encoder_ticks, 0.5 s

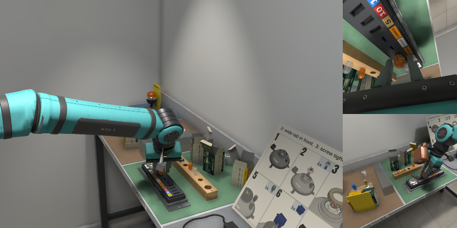R joints -20 -12 119 26 63 -74, 507 254 58, 5 44 -90, -99 10 0, 32. Camera 287 -698 636, 24 90 -36, 97 -25 2
1823,1916,3403,2347,2766,1201,32

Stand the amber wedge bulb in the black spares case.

1831,1955,3313,2327,2788,1282,32
